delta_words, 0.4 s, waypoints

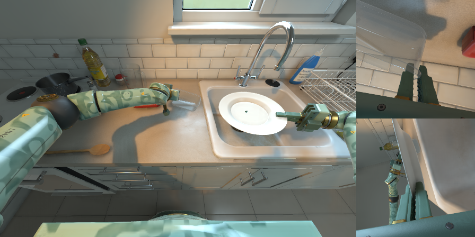R 423 369 334, -91 22 35, 21 97 -7, 3. L -30 401 529, 23 57 79, -96 0 28, 8. Camera 1390, 0 76 65, 100 0 0

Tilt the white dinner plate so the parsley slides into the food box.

R up 2 near 1 tipleft 1 close 3 L right 5 down 7 near 90 ccw 5 close 1
